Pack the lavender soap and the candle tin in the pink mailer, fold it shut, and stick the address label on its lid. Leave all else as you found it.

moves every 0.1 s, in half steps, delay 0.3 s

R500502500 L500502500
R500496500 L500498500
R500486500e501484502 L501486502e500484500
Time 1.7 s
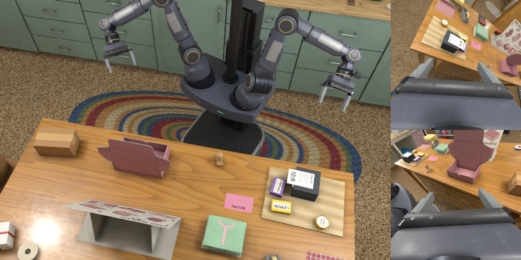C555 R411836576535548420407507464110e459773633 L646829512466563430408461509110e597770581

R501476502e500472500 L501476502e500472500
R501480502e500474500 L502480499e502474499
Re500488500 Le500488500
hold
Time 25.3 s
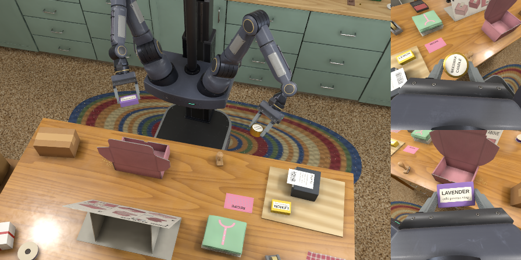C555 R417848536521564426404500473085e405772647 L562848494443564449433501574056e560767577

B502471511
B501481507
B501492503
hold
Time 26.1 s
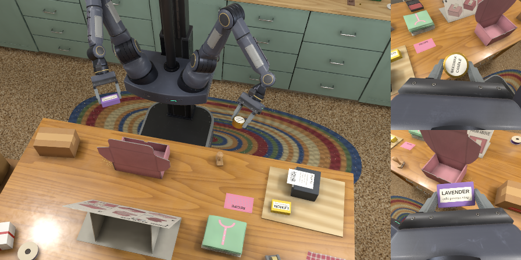C555 R398848536526564428406499466085e379772646 L545848504447564445428500570056e537767587

hold
R510514476505504494500
R522528448512506486500
R532538427517510486500
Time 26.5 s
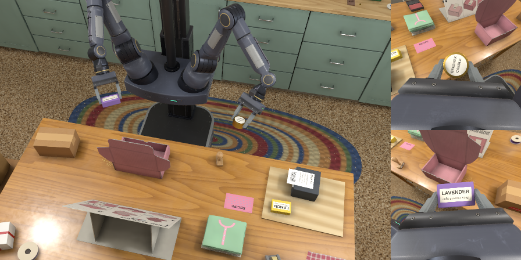C555 R398848536525564428406500467085e379772646 L546848504447564445428500570056e537767587

R537542420517514486500
R539546419518520490500
R539546419517524496500
R539546424516528501500
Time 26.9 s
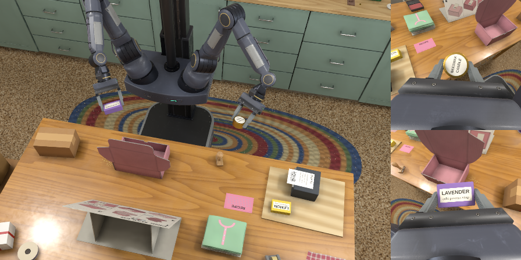C555 R402853527527568432405509471085e380767629 L546848504447564445428500570056e537767587

R541546422516532506500
R542540427514530510500
R542534431514530512500
R543528436513528515500
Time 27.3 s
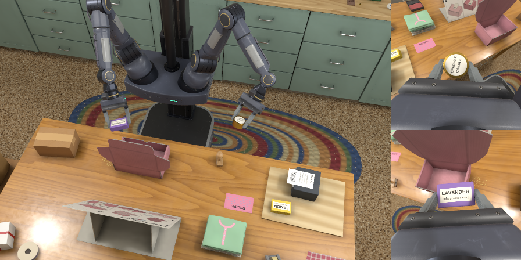C555 R410863509519576437402516490085e395764602 L546848504447564445428500570056e537767587

R541524444510524518500e692584463
R527534462508516514500e635580469
R513542476503508508500e570558471
R500530490e523528481
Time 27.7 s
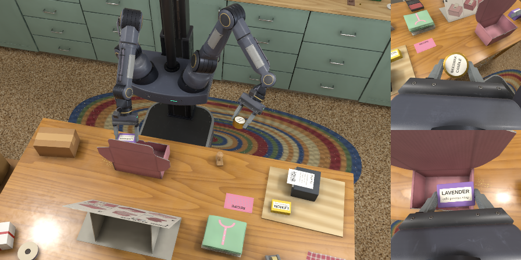C555 R420870493499583445401507513085e434772585 L546849504447564445428500570056e537767587

R497512500e505508494
Re500502500
hold
R498504501
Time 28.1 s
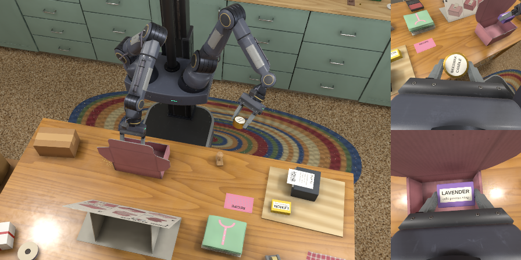C555 R424877487489585448402500521085e453785579 L546849504447564445428500570056e537767587

R497524495e509516484
R495550489e507528468
R495564486e496528459
R495564486e486524459
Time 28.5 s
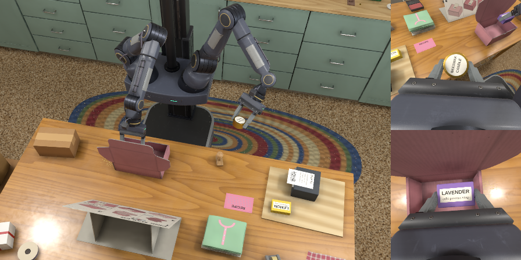C555 R424877487489585448402500521085e453785579 L546848504447564445428500570056e537767587

R498556490e486522463
R497544492e487518470
R497534495e489514478
R497528495e492512481
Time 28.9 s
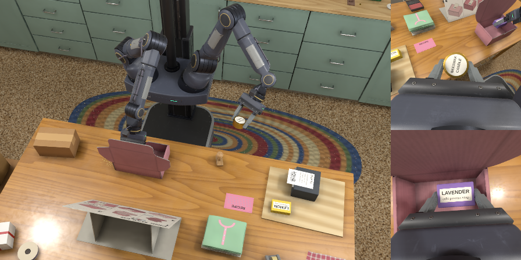C555 R423890484489585448402500521085e452791571 L546849504447564445428500570056e537767587

R498522497e494510485
R498520497e494508487
R497514500e497506492
Re500502500
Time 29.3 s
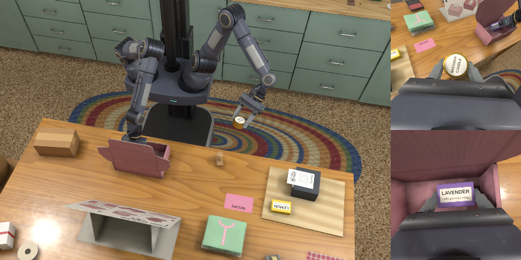C555 R422898482489585448402500521085e450794565 L546848504447564445428500570056e537767587

hold
R500500503
R500500503500500500511
hold
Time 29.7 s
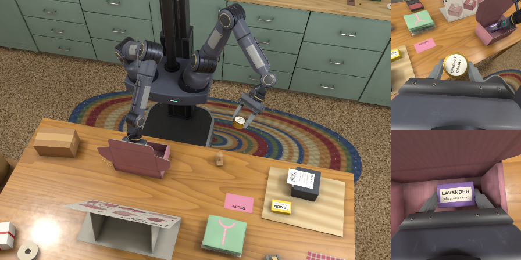C555 R422900481489585448402500521085e449796563 L546849504447564445428500570056e537767587

hold
hold
hold
hold
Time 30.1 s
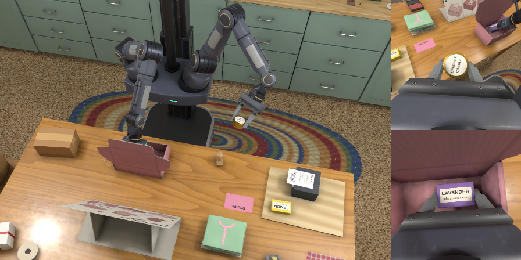C555 R422900481489585448402500521085e449796563 L546848504447564445428500570056e537767587

R500498503 L494502499
R500478507 L472508485501496502500
R500452514 L448516468504492502500
R501430519 L430522456507488503500
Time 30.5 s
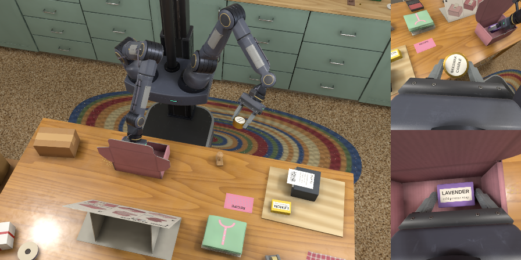C555 R422900481489585448402500521096e449796563 L546849504447564445428500570056e537767587

R501418522499498498500 L420526451507488503500
R494418526492490496500 L414528450507486503500
R483424529488480494500 L412528454506486501500
R475434527484474491500 L405528462507486500500
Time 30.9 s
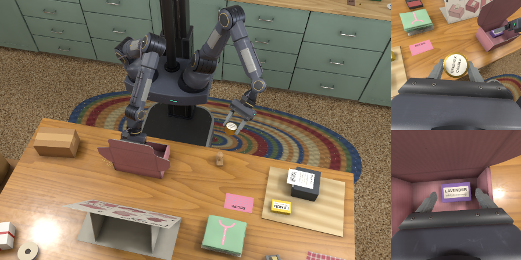C555 R423888484489585448402500521096e452792570 L534852496449565444424496565056e537767586

R476444524481470491500 L404530467509486499500
R476448524480468489500 L403530473510488498500
R474448523480468489500 L404532482511488495500
R472446522481468491500e339488549 L400532487511488495500
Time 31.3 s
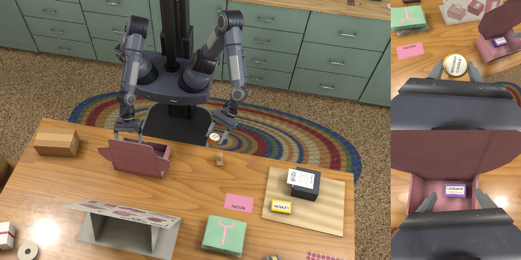C555 R420873489502580439400506505096e435775580 L515858486454568443418492557056e536768580

R471448521484466494500e384498550 L398530491511486495500
R471450518488464496500 L401530494511486495500
R468454513489464498500 L400528497510484493500
R464462508491464501500 L403522497510480493500
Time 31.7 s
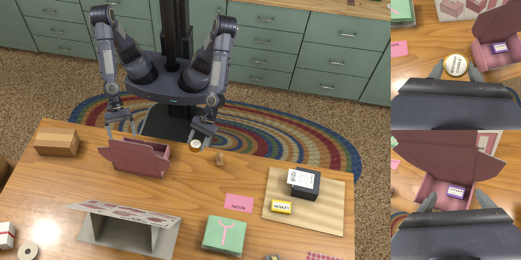C555 R414861494522570432403512481096e397768590 L494865482462575445413491549056e530768572

R460466502495464506500 L398518501509478491500
R456472497500466510500 L397512506509474491500
R458478493503468515500 L401506508506470491500e294540559
R459484490504468517500 L401502508503468490500e287572579
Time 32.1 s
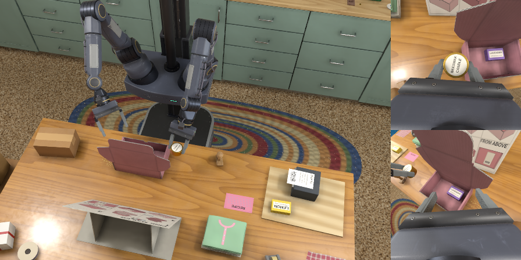C555 R407851496540565435411509455096e386768597 L473871481473581447407492536056e508768565

R458490485504466517500 L406506509503470490500e302602583
R460496482505466514500 L436522503501480494500e365596551
R465500478505466514500 L468538496500490497500e428570512
R471506476504466512500 L491532494e471534493
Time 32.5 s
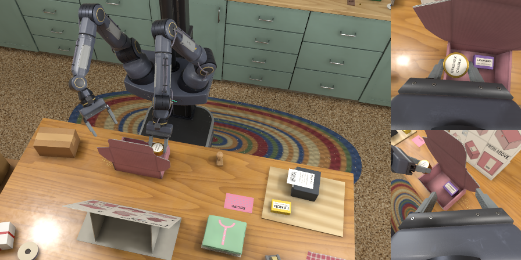C555 R397847494547571447424501435096e385769594 L452872483490584447401498515056e465776576

R474512474503464508500 Le492510496
R475522471502464503500
R477530467503464500500
R480534468502464499500
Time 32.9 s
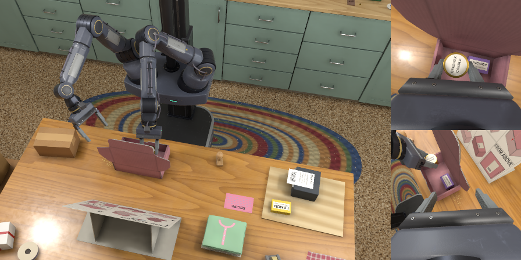C555 R390847490551577461441498419096e384774583 L445877482496585447400500508056e445792583

R485534469502466499500
R496536476502474499500
R507536483500482500500
R511522492
